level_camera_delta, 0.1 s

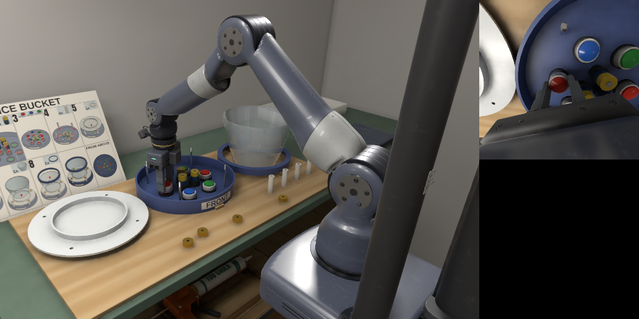R -192 533 949, 0 100 0, 33 0 94, 36. Base. Camera 583, 2 42 91, 100 -4 0

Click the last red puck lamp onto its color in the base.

R500501500499500501464 B500500500
